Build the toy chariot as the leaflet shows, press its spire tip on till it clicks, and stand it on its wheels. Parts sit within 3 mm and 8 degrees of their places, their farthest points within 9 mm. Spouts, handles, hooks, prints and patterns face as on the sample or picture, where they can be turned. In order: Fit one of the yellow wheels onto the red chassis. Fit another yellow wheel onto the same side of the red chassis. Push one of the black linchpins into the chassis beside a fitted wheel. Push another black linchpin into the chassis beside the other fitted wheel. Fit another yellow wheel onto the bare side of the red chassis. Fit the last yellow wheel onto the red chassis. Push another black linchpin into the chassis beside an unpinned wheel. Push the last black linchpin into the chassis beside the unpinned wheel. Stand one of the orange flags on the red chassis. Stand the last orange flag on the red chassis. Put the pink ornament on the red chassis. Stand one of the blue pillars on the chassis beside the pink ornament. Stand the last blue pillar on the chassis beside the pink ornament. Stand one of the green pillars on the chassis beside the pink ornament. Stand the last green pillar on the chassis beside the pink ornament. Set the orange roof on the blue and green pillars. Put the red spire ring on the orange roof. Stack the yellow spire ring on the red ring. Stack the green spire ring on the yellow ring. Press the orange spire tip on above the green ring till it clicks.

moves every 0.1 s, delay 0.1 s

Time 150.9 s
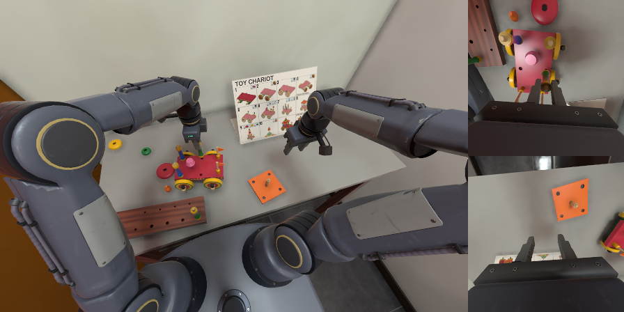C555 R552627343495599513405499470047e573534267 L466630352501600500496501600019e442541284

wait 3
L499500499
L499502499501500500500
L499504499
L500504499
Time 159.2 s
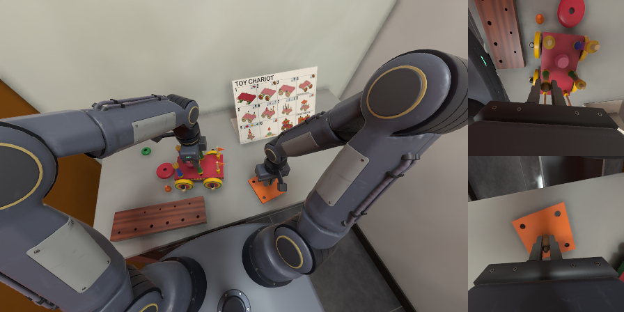C555 R533661327500600500402500478012e557534296 L467630333500600500496500600019e439534271

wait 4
L499501498
L499503498
L500504498
L500505498
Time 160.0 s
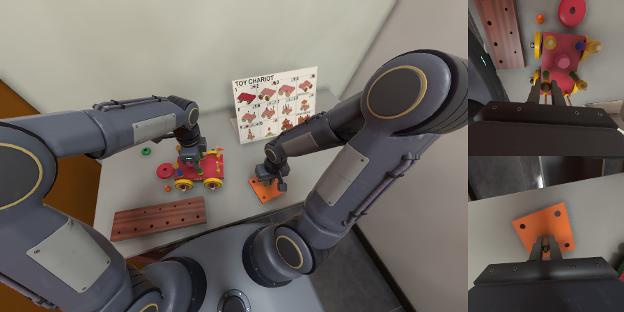C555 R533661327500600500402500478012e557534296 L467631333500600500496500600019e439534271

L500505499500500501500
L500505499
L500505499
L499506498
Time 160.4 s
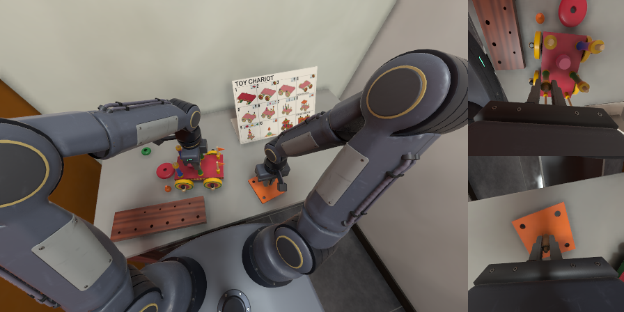C555 R533661327500600500402500478012e557534296 L468633333499600500496500600019e440534272

L499507498
L499507498
L499507498
L499507498
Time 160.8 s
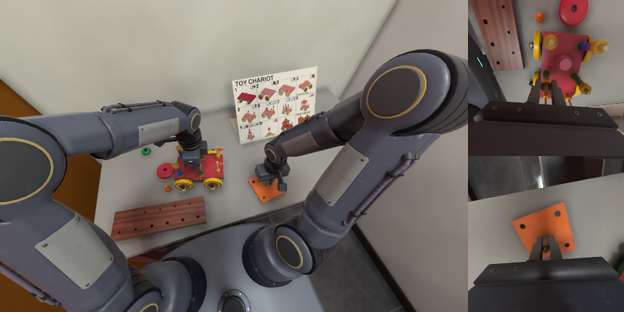C555 R533661327500600500402500478012e557534296 L467635333499600500495500600019e440535273

hold
hold
R499494499 L499503499499500500514
R499487499 L500500499
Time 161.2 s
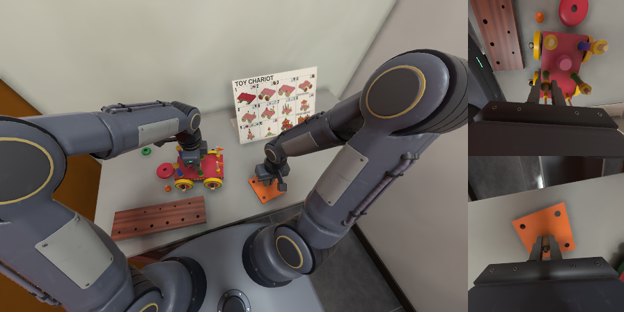C555 R533660327500600500402500478012e557534297 L467635333500600500495500600019e440535273

R499474500 L500499498
R497462500
R489453501500502500500
R480450502500504500500 L499498499
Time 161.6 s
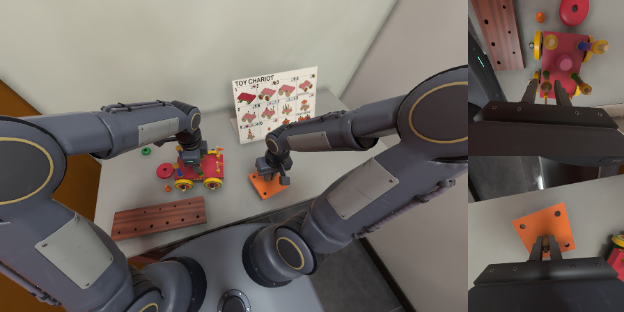C555 R533650327500600500402500478012e563532286 L468635333500600499495501600034e440535272

R468453505500506500500 L499495500
R458458507500508500500 L497491499
R450462509500509500500 L490484497
R447468509500509501500 L481478496
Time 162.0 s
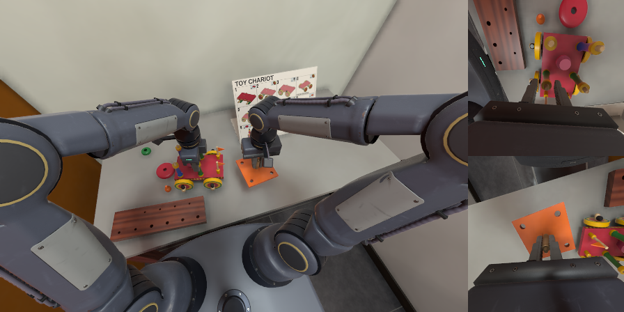C555 R517628331501600500401501488012e565532280 L467632333499600499496501600033e439535272

R443472509500509501500 L469474493
R442477509500509500500 L458474491
R440483510500509500500e457500523 L450477490
R440489510500509501500 L445481489
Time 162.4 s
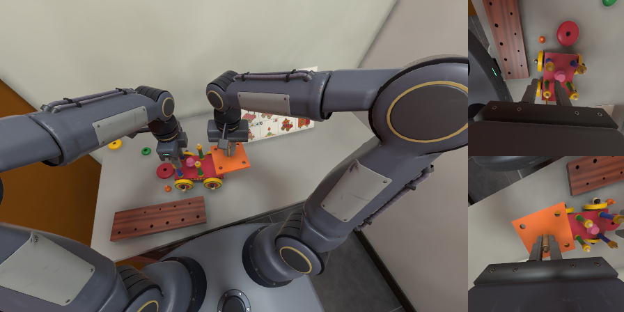C555 R496618335501600500400501500012e553531290 L455622330500600500496500600033e431532263

R439496511500510501500 L442486488
R440502510501510500500 L441491488
R451508509501507500500 L442498488
R462511507500506501500 L441502488
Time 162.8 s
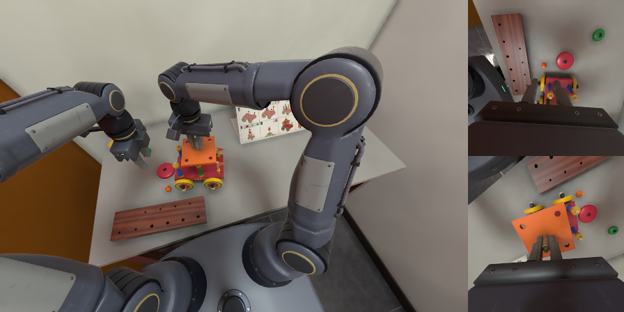C555 R467616340501600500401501516012e533534299 L427616325500600499496501600033e423532253

R476510504500504501500 L443508489
R488508502 L444513489
R496505501 L449516489e495502506
L454517490
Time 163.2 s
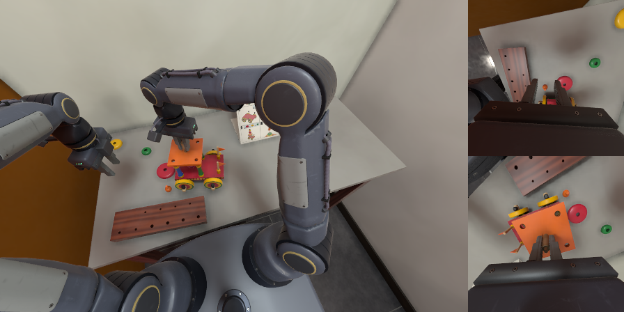C555 R457620342501600499402501521012e522538303 L402621321500600499495501600033e418533250

L467514493
L477509495
L489504497
L497501499
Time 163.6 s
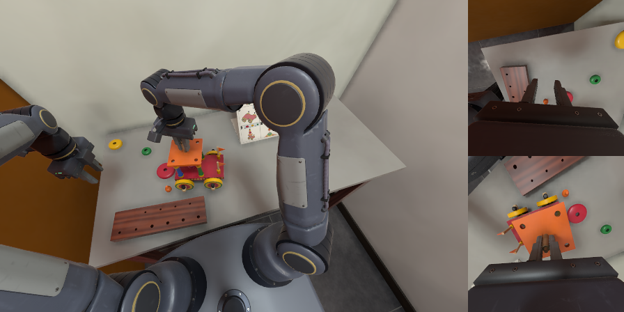C555 R457621342500600499402501521012e521538304 L388626318500600499495501600033e416534253

hold
hold
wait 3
R503499500 L502499499
L503499499
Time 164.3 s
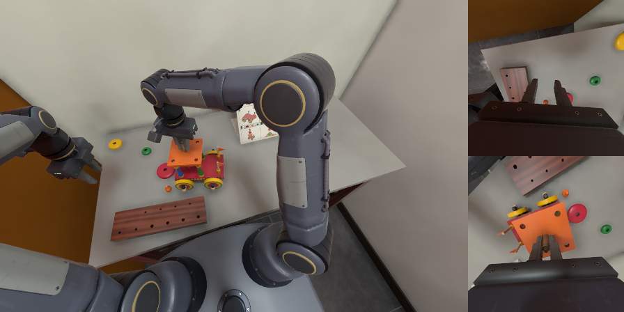C555 R457621342500600499402501521012e521538304 L388627318500600499495501600033e416534253

hold
hold
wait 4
R501501499
R501502499501501500500
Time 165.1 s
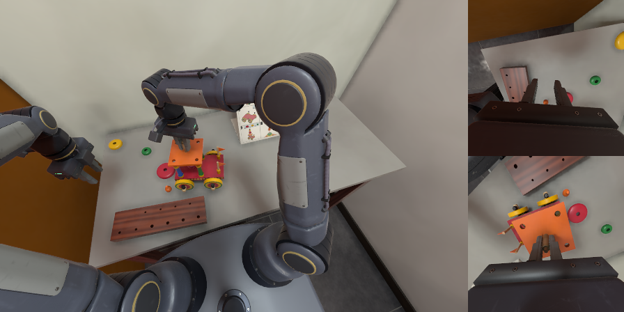C555 R458621342500600499402501521012e522538304 L388627318500600499495501600033e416534253

R502503499
R502504499
R501505499
R501504499
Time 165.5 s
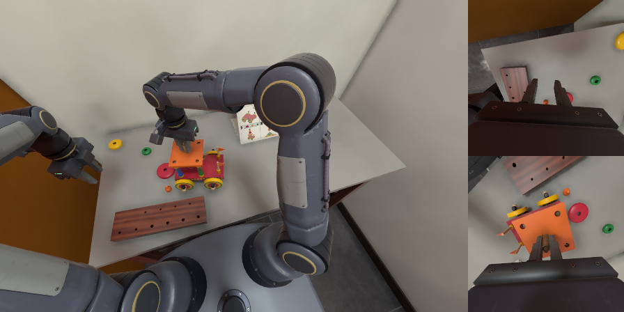C555 R458623342501600500402501521012e521538304 L388627318500600499495501600033e416534253

R501505499
R501507499
R501508499501500500500
R502509500
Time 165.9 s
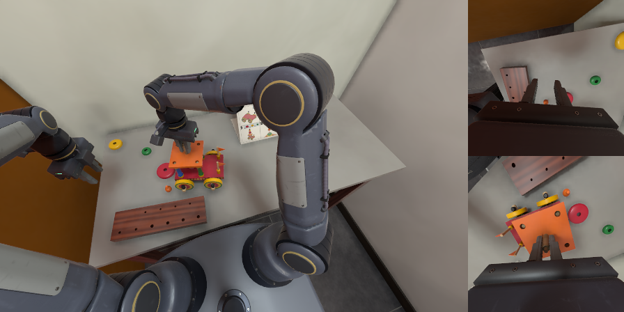C555 R458624342500600500402500521012e521538304 L388627318500600499495501600033e416534254

R502511500
R502512500
R502511499
hold
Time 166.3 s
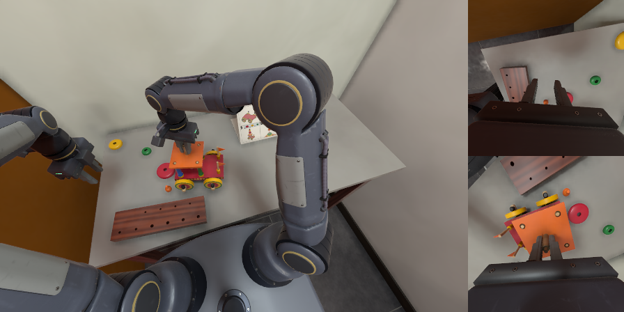C555 R458625342500600500402500521013e521539305 L388627318500600499495501600033e416534254

hold
R502504499500500500513 L506503503501499499540
R501500499 L512507508501498498540
R501499499 L522514515501498496540
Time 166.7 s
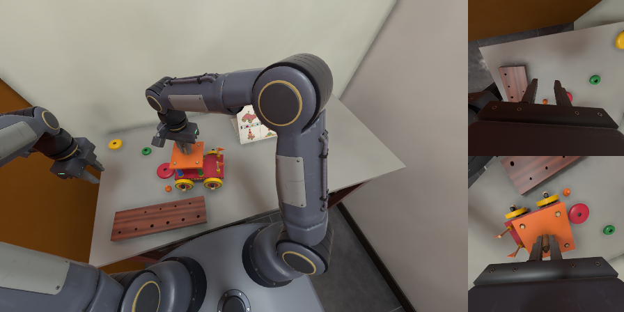C555 R458625342500600500402500521012e521539305 L390628319501600500494500600033e416534254

L532521521501497494540
L540528526501496492540
L546532531501495491531
R501495499 L548534532502495491500
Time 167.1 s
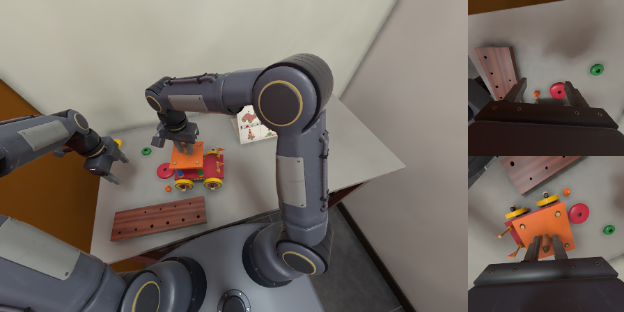C555 R458625342500600500402500521025e521539304 L404638329510599501489500599085e416537263

R501489499 L547533532502495491500e505516539
R502479499 L541531527502495492500e505517536
R505471500 L532527522501496494500
R513467502 L521520514501498496500
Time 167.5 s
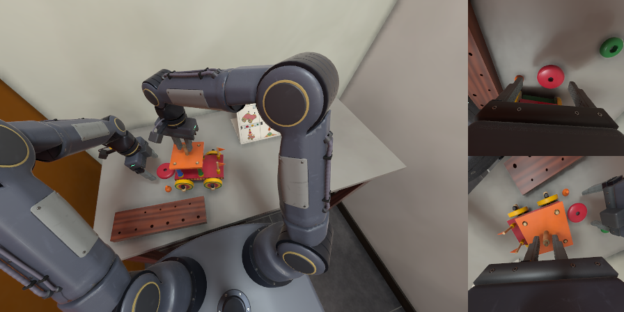C555 R458619342500600500402500521025e522538303 L422653342522597504482500598094e418543279

R523469505 L512513507501499497500
R538476509 L505506502
R550484513
R558491515 L501499500
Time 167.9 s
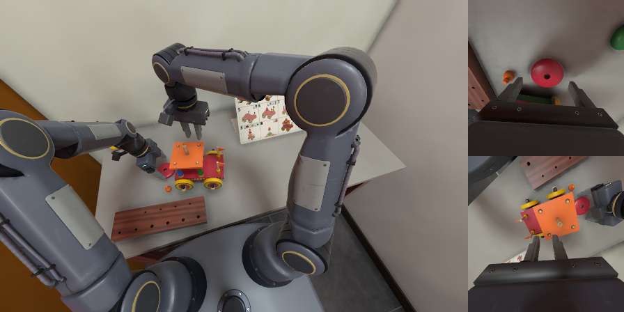C555 R471607345500600500402499521025e531534300 L427658345526597505481500598094e418547286

R562494516
R564495517
R564496517
R563496517
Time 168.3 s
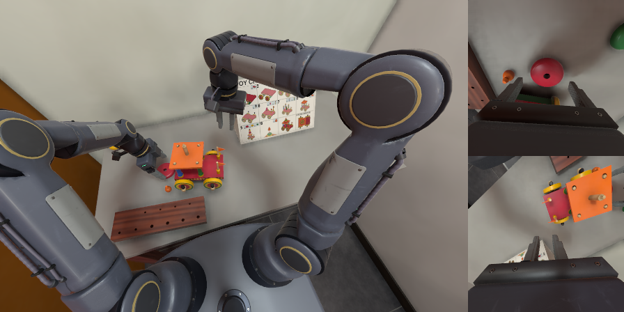C555 R493605352499600500402499521025e547532295 L427658345526597505481500598094e418547286

R563495517
R563495516
R561495516
R557496515
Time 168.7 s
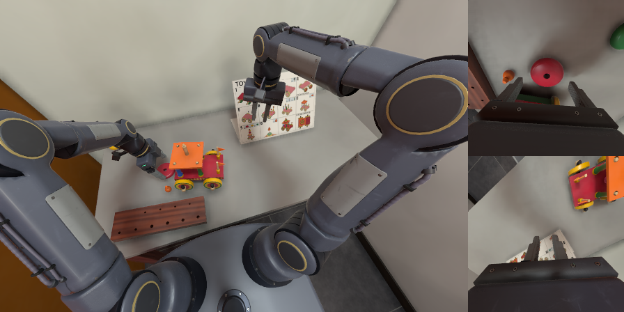C555 R524603360499600500402499521025e558532290 L427658345526597505481500598094e418547286

R551496513
R539497510
R526497506
R514499503
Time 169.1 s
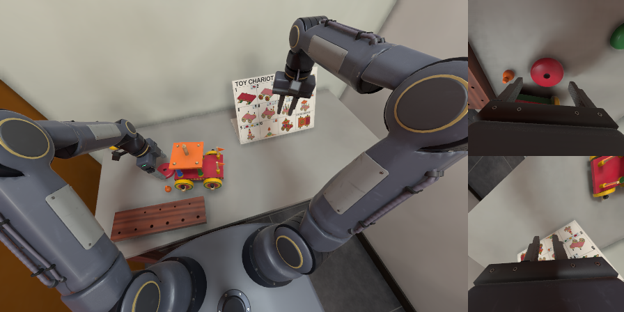C555 R544602365499600500402499521025e561533289 L427658345526597505481500598094e418547286

R504499500
hold
hold
hold
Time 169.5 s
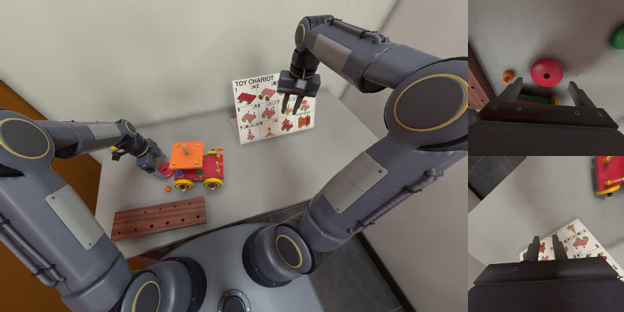C555 R546602366500600500402500521025e562533289 L427658345526597505481500598094e418547286

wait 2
L499500499
R499499499
L499500499
hold
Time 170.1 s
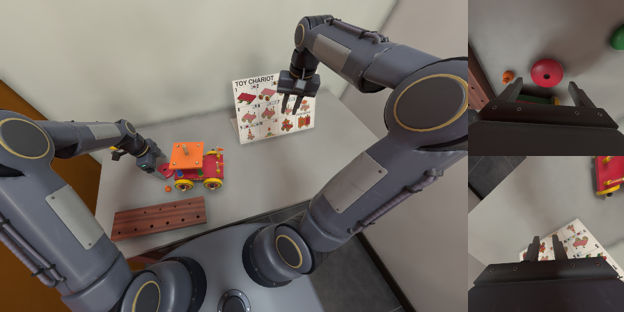C555 R546602366500600500402500521025e562533289 L426658345526597505481500598094e418547286

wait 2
L500501499
L500504499
L500509500
L499512500
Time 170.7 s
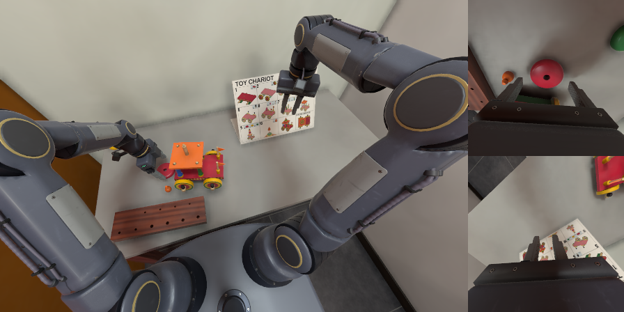C555 R546602366500600500402500521025e562533290 L426659345526597505481500598094e417548286

L499513500
L500511499
L501507499
R500500498 L500504499
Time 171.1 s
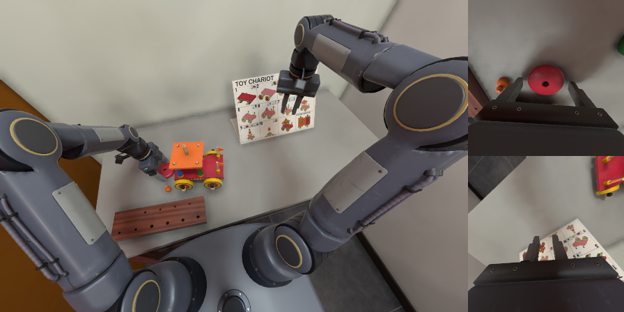C555 R546602366500600500402500521025e562533289 L426664346526597505481500598094e416551289

hold
hold
L500499499501500500470
hold
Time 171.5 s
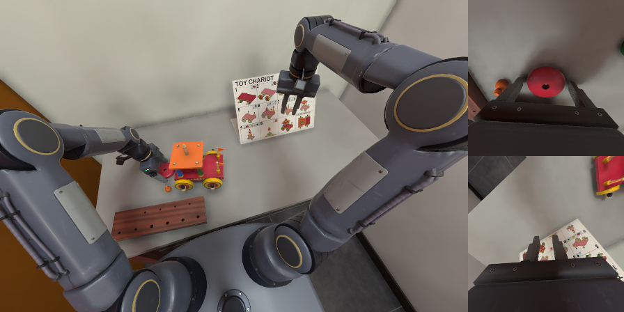C555 R546602366500600500402500521025e562533289 L426665346526597505481500598094e416551290

hold
hold
R500499499
hold
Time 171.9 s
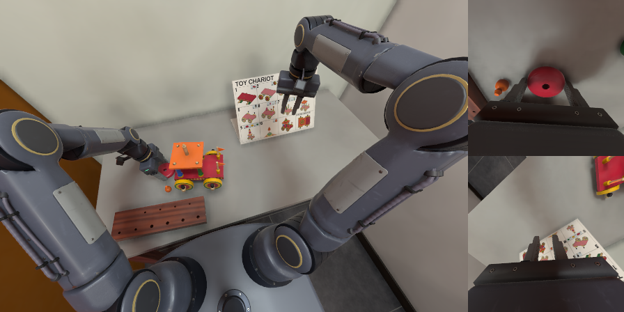C555 R546602366500600500402500521025e562533289 L426665346526597506481499598076e416551289

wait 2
L500495499
L500488499
L500477499
L500465500
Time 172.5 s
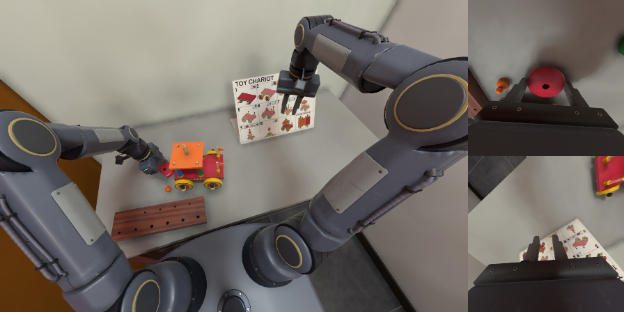C555 R546602366500600500402500521025e562533289 L426663345526597505481499598076e416550288

L500454500
L501447499e510481476
L503443499499499500500
L507443498
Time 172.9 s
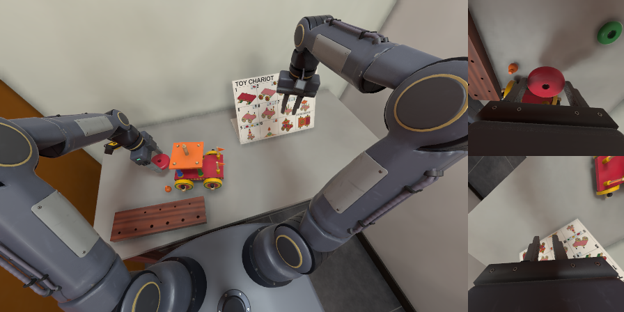C555 R546602366500600500402500521025e562533289 L426645346526597506481499598076e419542279

L513445498500498500500
L520449497500497500500
L527453496500496500500
L535457495500496500500
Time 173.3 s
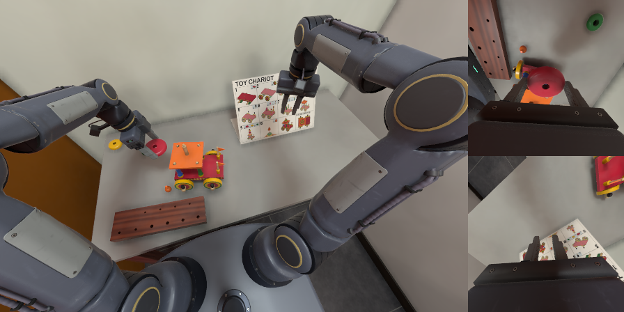C555 R546602366500600500402500521025e562533290 L431622345525597506478500597076e422536269

L540469495500496500500
L542482495500496500500
L539496494500496499500
L531506495
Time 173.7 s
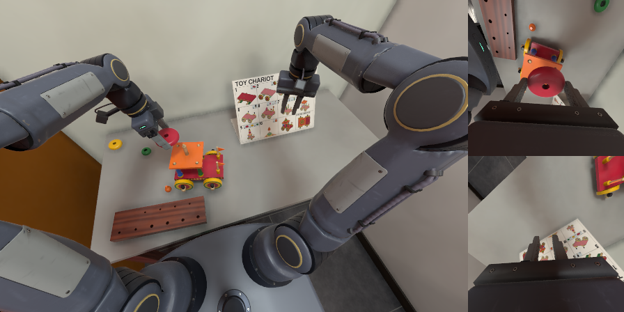C555 R546602366500600500402500521025e562533290 L448608343524597508471500596076e427533263

L521510497501499500500
L511510498501499500500
L503505498
hold
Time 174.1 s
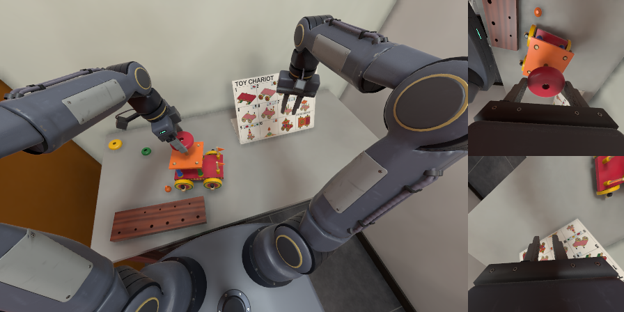C555 R546602366500600500402500521025e561533290 L458611342524597509469499595076e429533263

hold
L500500499
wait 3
L499500499
L499502499499500501500
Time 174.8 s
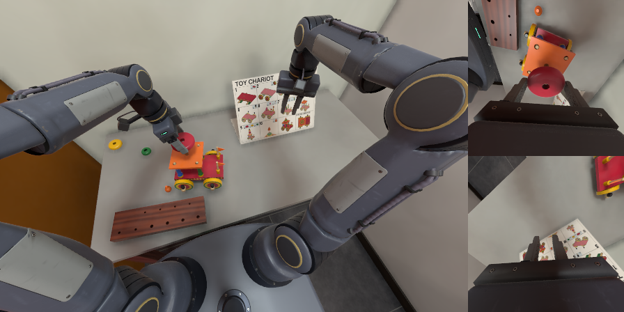C555 R546602366500600500402500521025e562533290 L458612342525597509469499595076e429533263

L500504498499500502500
L500505499
L500505499
L499506499
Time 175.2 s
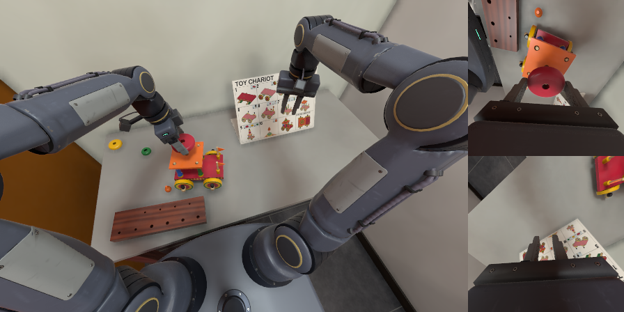C555 R546602366500600500402500521025e562533289 L458613342523597508469500595076e430533264

L500505498
L500505498
L500505499
L499505499
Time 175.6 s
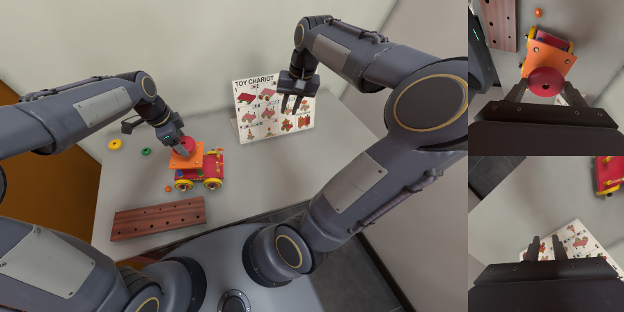C555 R546602366500600500402500521025e562533290 L458616342523597508469500595076e430533265

L500505499
L500505499
L500505499
L500505499
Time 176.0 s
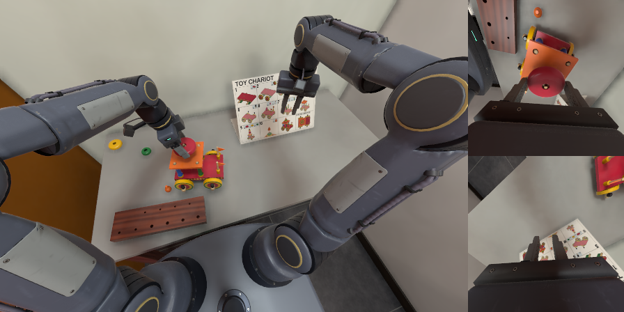C555 R546602366500600500402500521025e562533290 L458619342523597508469500595076e430533265

L500505499
L500505499
L499505499
L499505499e504500502
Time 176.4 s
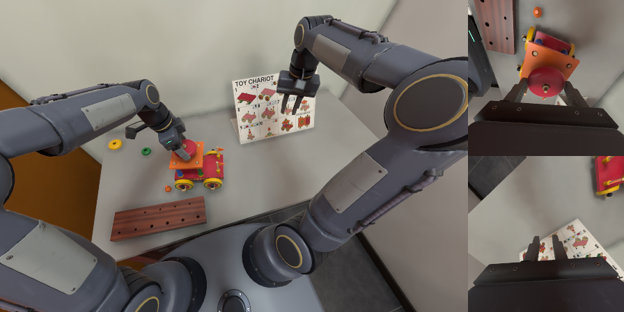C555 R546602366500600500402500521025e562533290 L458621342523597508469499595076e430534266

L500505499
L501505499
L500505499
L499505499
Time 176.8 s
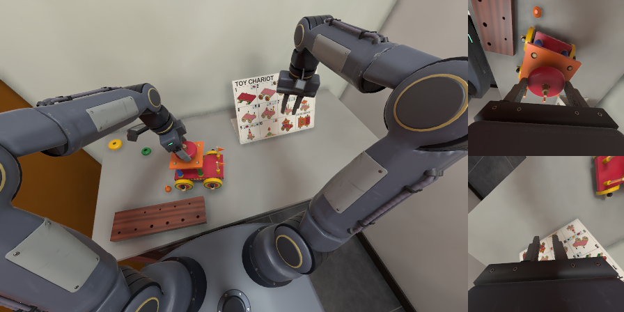C555 R546602366500600500402500521025e562533290 L458624342523597508469500595076e431534267

L499504499
L500505499
L500505499
L500505499
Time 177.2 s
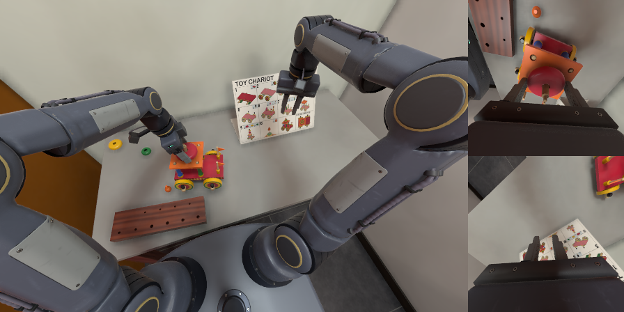C555 R546602366500600500402500521025e562533290 L458626342523597508469499595076e431534268

L500504499
hold
hold
L499500499500500500513
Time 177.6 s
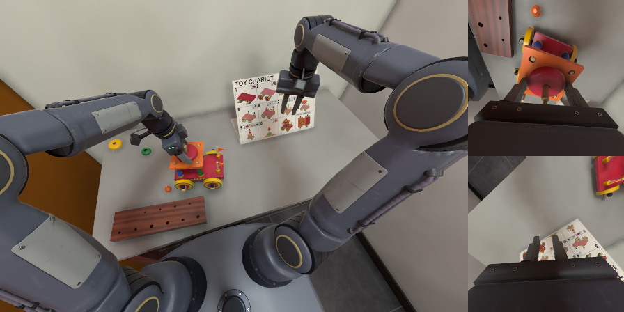C555 R546602366500600500402500521025e562533290 L458628342523597508469499595076e431534269

L500499499
hold
hold
hold
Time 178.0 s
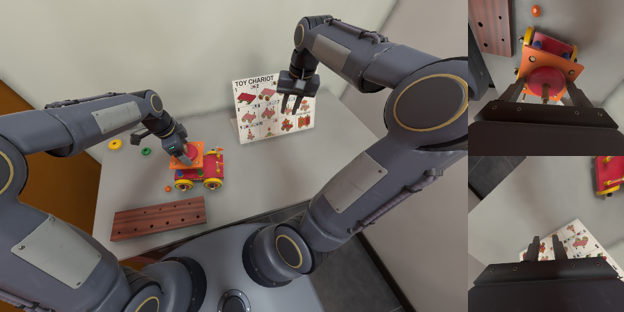C555 R546602366500600500402500521025e562533290 L458627342523597508469499595089e431534269

L499498499
L499494499
L499489499
L495482501500498500500
L489476503500496500488
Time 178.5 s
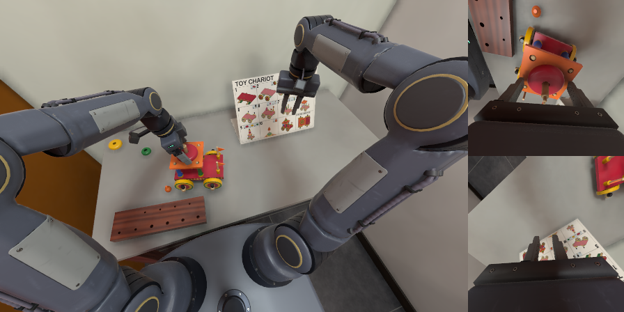C555 R546602366500600500402500521025e562533289 L458625342523597508469499595089e431534268

L477476508500493500500
L465482513500489500500
L453492518500486500500
L445500521501483500500
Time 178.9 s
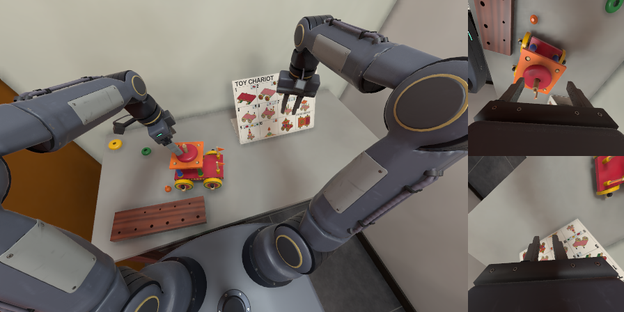C555 R546602366500600500402500521025e562533290 L449616346522597510459500591080e428534266

L443506521501482500500
L442510521500482500500
L443514521500482500500
L444517521501482500500e492516526
